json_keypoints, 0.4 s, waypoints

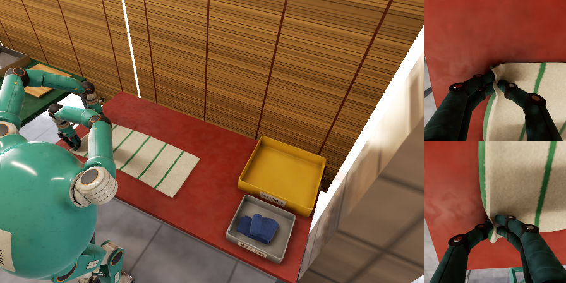R 337 258 19, 0 -6 -100, 8 -99 6, 1, tips 0 -11 147, 12 7 147, -12 9 147. L 543 268 17, 0 -6 -100, 6 -100 6, 3, tips 0 12 145, 12 -9 146, -12 -6 147. Base. Camera -273 -803 1135, 64 28 -72, 45 -89 4
{"right": {"points": [337.0, 265.5, 138.7, 336.5, 268.5, 18.3, 338.3, 247.2, 19.6], "thumb": [0.0, -10.8, 146.8], "index": [11.5, 6.8, 146.7], "middle": [-11.5, 8.6, 146.9]}, "left": {"points": [543.5, 275.9, 137.2, 543.7, 256.6, 18.2, 542.4, 279.6, 16.7], "thumb": [0.0, 12.4, 144.8], "index": [11.5, -9.1, 146.4], "middle": [-11.5, -6.4, 147.1]}, "base": [0.0, 0.0, 0.000]}

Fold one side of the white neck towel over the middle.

{"right": {"points": [338.6, 247.4, 169.3, 337.5, 255.9, 49.2, 339.1, 235.7, 49.5], "thumb": [0.0, -6.6, 144.5], "index": [11.5, 6.3, 145.9], "middle": [-11.5, 1.0, 145.7]}, "left": {"points": [544.9, 258.3, 168.4, 544.4, 247.4, 48.5, 543.2, 267.9, 48.4], "thumb": [0.0, 13.5, 145.3], "index": [11.5, -2.1, 146.6], "middle": [-11.5, -0.4, 146.6]}}
